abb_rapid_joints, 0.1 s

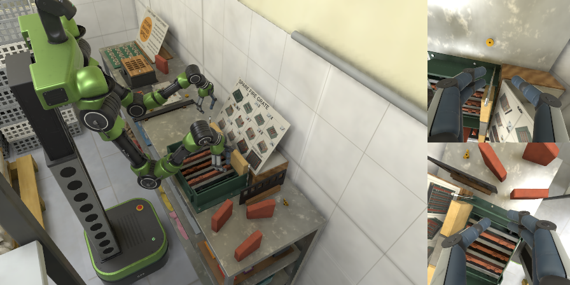R joints 31 14 131 28 -107 131, 483 -426 244, 15 -26 -95, -87 -49 0, 27, tips 0 -23 145, 12 22 146, -12 22 146. L joints -20 29 95 -10 -88 -156, 631 24 176, -5 -12 -99, 99 9 -6, 44, tips 0 31 146, 12 -30 147, -12 -30 147. Torso joints 678. Base. Camera 22 -1152 1247, 34 61 -71, 88 -48 1
T_ROB_R: MoveAbsJ [30.7,14.0,131.1,27.8,-107.4,131.0], vmax, fine, tool0;
T_ROB_R: g_MoveTo 27.5;
T_ROB_R: Set_thumb [0.0,-22.6,145.3];
T_ROB_R: Set_index [11.5,21.9,146.1];
T_ROB_R: Set_middle [-11.5,22.0,146.1];
T_ROB_L: MoveAbsJ [-19.6,28.8,95.2,-9.5,-88.0,-155.6], vmax, fine, tool0;
T_ROB_L: g_MoveTo 44.2;
T_ROB_L: Set_thumb [0.0,31.3,145.8];
T_ROB_L: Set_index [11.5,-29.8,147.0];
T_ROB_L: Set_middle [-11.5,-30.2,146.9];
Set_torso [677.7];
Set_base [0.0,0.0,0.0];

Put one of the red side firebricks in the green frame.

T_ROB_R: MoveAbsJ [30.4,14.0,131.3,27.6,-107.5,131.2], vmax, fine, tool0;
T_ROB_R: Set_thumb [0.0,-22.7,144.8];
T_ROB_R: Set_index [11.5,22.0,146.1];
T_ROB_R: Set_middle [-11.5,22.1,146.0];
T_ROB_L: MoveAbsJ [-19.5,28.7,95.3,-9.4,-88.0,-155.7], vmax, fine, tool0;
T_ROB_L: g_MoveTo 44.3;
T_ROB_L: Set_thumb [0.0,31.0,145.7];
T_ROB_L: Set_index [11.5,-29.9,146.9];
T_ROB_L: Set_middle [-11.5,-30.3,146.9];
Set_base [0.0,4.2,0.0];
